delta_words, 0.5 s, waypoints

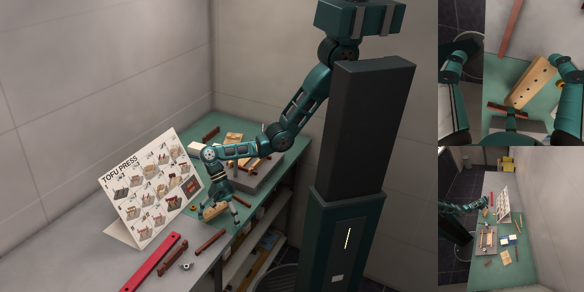R 2 943 1039, 0 100 0, -65 0 76, 148, tips 0 -89 150, 68 40 151, -69 40 151. Base. Camera 1001, 0 53 85, 100 1 0

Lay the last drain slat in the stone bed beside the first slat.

R right 5 up 89 away 59 tipaway 3 cw 32 tipleft 1 close 14t500500500i483490504m518490504 B500500500
